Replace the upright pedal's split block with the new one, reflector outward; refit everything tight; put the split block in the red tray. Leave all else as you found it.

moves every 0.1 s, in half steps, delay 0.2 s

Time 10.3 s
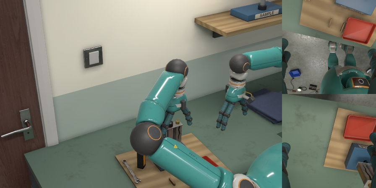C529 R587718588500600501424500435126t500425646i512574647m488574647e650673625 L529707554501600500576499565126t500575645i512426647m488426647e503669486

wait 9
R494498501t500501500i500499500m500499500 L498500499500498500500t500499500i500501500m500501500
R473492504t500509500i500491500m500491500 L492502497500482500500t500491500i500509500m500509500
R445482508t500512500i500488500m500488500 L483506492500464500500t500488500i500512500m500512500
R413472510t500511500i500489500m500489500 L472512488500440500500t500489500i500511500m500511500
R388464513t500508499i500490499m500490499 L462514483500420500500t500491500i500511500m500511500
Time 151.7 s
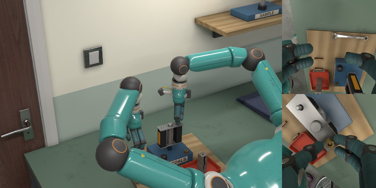C529 R536726601500600500483500599017t500482646i512516647m488517647e608670619 L491720550500600500456500590046t500532629i512469631m488469631e479675477

R502500501500380500500e496524515
R500500503499378502500
R500500503499378502500e497522513
R502500501500378500500
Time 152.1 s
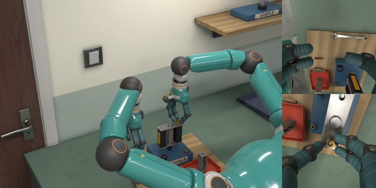C529 R536726602500600500419500558017t500482645i512516647m488517646e607675623 L491720550500600500456500590046t500532629i512469631m488469631e479675477

R502500501500378500500
R500502503500378500500e493522509
R498500503499378502500
R499500502499378502500
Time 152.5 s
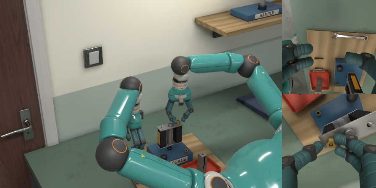C529 R536726602500600500407500463017t500482645i512516647m488517646e605680625 L491720550500600500456500590046t500532629i512469631m488469631e479675477

R499502502502378501500e492520507
R499500502502378501500
R497498500499378502500e493518505
R497500500499378502500
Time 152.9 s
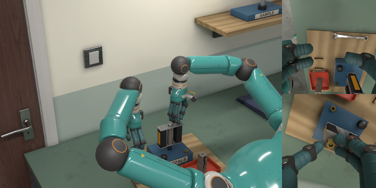C529 R536726602500600500471500404017t500482645i512516647m488517646e604685627 L491720550500600500456500590046t500532629i512469631m488469631e479675477

R497500500502378501500e490518503
R498502499502378501500e494508501
R498502499500384500500t500504500i500495500m500496500e500494497
R498504499499406502500t500505500m500495500
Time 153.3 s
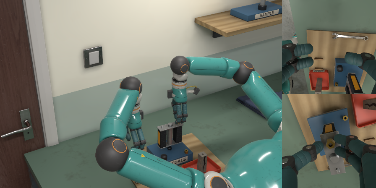C529 R535726602500600500556500417017t500482645i512516647m488517646e602689627 L491720550500600500456500590046t500532629i512469631m488469631e479675477

R497510500500434500500t500505500i500494500e502502501
R497506500500464500500t500505500i500494500m500495500e501496498
Rt500505500i500494500m500495500
R500500500t500503500i500497500m500495500
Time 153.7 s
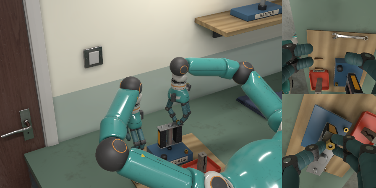C529 R535727602500600500584500446007t500487645i512511647m488512647e602688627 L491720550500600500456500590046t500532629i512469631m488469631e479675477

Rt500499500i500500499m500494500
Rm500493499
Rt500504498i500496498m500497498
Rt500508497i500493498m500496497
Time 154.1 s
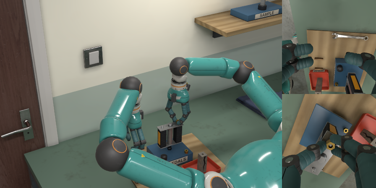C529 R535727602500600500585500447005t500487646i512510647m488509648e602688627 L491720550500600500456500590046t500532629i512469631m488469631e479675477

R499500502500504500500t500510497i500492498m500496497
R500500500500520500500m500494498
R502500501500542500500t500507497m500494498
R502500501500576500500t500507497i500494498
R503500502501604498500e508482496
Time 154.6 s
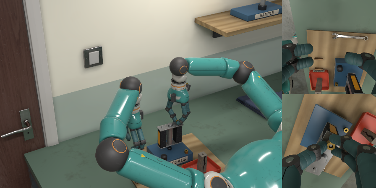C529 R535727602500600500579500438003t500489646i512508647m488510647e602687627 L491720550500600500456500590046t500532629i512469631m488469631e479675477

R504500501501618498500
R504500501501620498500e511476493
R504500501498620499500t500509496i500493497m500492497
R504500501498622499500i500492497e511478493
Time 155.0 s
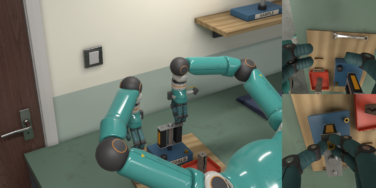C529 R535727603500600500515500401003t500489646i512508647m488510647e604683626 L491720550500600500456500590046t500532629i512469631m488469631e479675477

R504500498500622500500t500510496
R504500498501620498500m500491496e510474490
R504500498500620497500
R502500497500622497500
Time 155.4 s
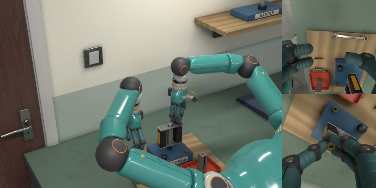C529 R536727602500600500425500433002t500490645i512508647m488510647e606679624 L491720550500600500456500590046t500532629i512469631m488469631e479675477

R502500497501622498500e508474486
R501500496501622498500
R500500497500620500500e507474485
R500502497500622500500
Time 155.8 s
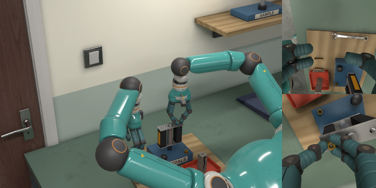C529 R536727602500600500401500516002t500490646i512508647m488510647e608673622 L491720550500600500456500590046t500532629i512469631m488469631e479675477

R500500497501622498500e505472481
R498500499500620497500
R498502499500620497500e502474478
R498502499500620500500
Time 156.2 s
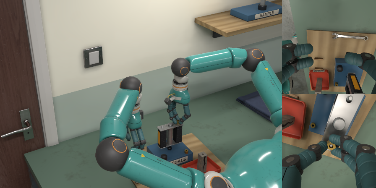C529 R536727601500600500441500581002t500490646i512508647m488510647e608668618 L491720550500600500456500590046t500532629i512469631m488469631e479675477

R497500500501622498500t500508496i500493497m500492497e502472476
R497500500501622498500t500509496
R497502500501622498500e500472472
R497502500500616500500
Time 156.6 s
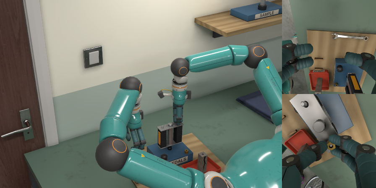C529 R535727601500600500526500597002t500489646i512508647m488510647e608662613 L491720550500600500456500590046t500532629i512469631m488469631e479675477

R498500503500596500500t500509496e499492492
R499500502500570500500t500508497i500494498m500493498
R499500502498538499500t500507497i500495498m500494498
hold
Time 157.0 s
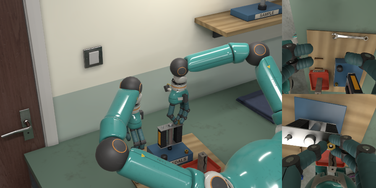C529 R535727602500600500586500552002t500490646i512508647m488510647e608660610 L491720550500600500456500590046t500532629i512469631m488469631e479675477

R500502500500502500500
hold
hold
R500500500t500506498m500494498
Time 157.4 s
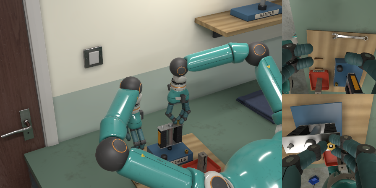C529 R535727602500600500591500542002t500489646i512508647m488510647e608659610 L491720550500600500456500590046t500532629i512469631m488469631e479675477

R500498500500496500500t500502499i500498499m500498499
R500494500500484500500t500499500i500501500m500501500
R503492500500464500500t500498500i500502500m500502500e503522522
R504492498500432500500t500497500i500503500m500504500
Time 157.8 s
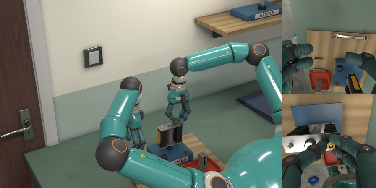C529 R535727602500600500587500550005t500488646i512509647m488511647e608660610 L491720550500600500456500590046t500532629i512469631m488469631e479675477

R504494498499404502500t500496500i500504500m500505500e498540537
R503496500499390502500t500495499i500507499m500506499
R503500500500386500500t500497499i500507499m500504499
R503502500502386501500i500504499m500502499
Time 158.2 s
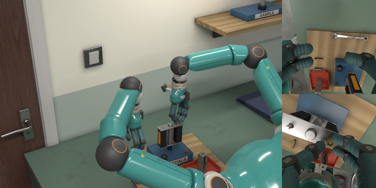C529 R535726601500600500544500590013t500484646i512513647m488515647e608667617 L491720550500600500456500590046t500532629i512469631m488469631e479675477

R503502500499388502500i500501500e498522516
R502500501499388502500
R502498501499386502500m500499500
R502500501500386500500i500499500e496520512
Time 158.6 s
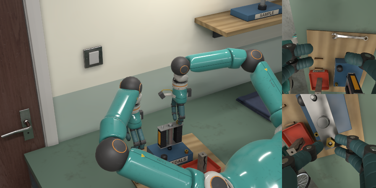C529 R536726601500600500454500589017t500483645i512517647m488517646e608673621 L491720550500600500456500590046t500532629i512469631m488469631e479675477

R502502501500388500500e498510506
R499500502500386503500
R499500502499386502500e495520509
R500500503500386500500
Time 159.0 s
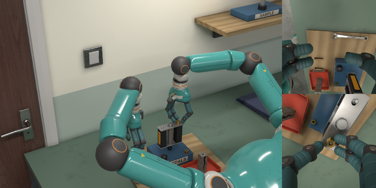C529 R536726602500600500406500535017t500483645i512516646m488516646e607677623 L491720550500600500456500590046t500532629i512469631m488469631e479675477

R500500503502386501500
R500500500499386502500e494518508
R500500500500388500500
R499500502500388500500
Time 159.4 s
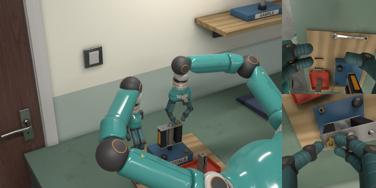C529 R536726602500600500416500445016t500483645i512516646m488516646e606681625 L491720550500600500456500590046t500532629i512469631m488469631e479675477

R498502503499388502500e492520507
R499500502499388502500
R497498500500386503500
R498500499502386501500e493512502
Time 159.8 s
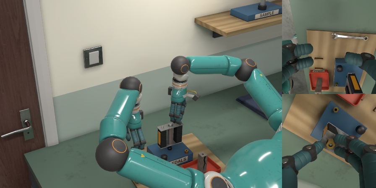C529 R536726602500600500483500401016t500483645i512516646m488516646e604685627 L491720550500600500456500590046t500532629i512469631m488469631e479675477

R498502499502386501500e500494497
R497500498500388500500
R498502499499392502500t500504500i500496500m500497500e492510501
R497508500499412502500i500495500m500496500e498510503
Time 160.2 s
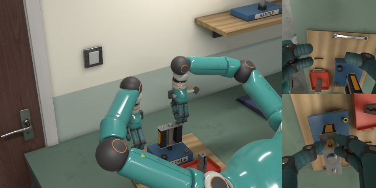C529 R535726602500600500562500421016t500483645i512516646m488516646e603687627 L491720550500600500456500590046t500532629i512469631m488469631e479675477

R499510502500438500500t500504500e504492498
R498508499500468500500t500504500i500495500m500496500e501488496
R498500499t500504500i500495500m500496500
R500500500500498500500t500499500i500495500m500496500
